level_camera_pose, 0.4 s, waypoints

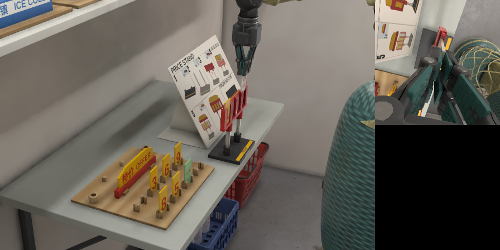R 194 597 1608, 0 100 0, 91 0 -41, 3. Base. Camera 866, 1 45 89, 100 -2 0
R549649652500600500591500459003 B500500500

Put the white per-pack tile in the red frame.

R548655652500600500591500459000
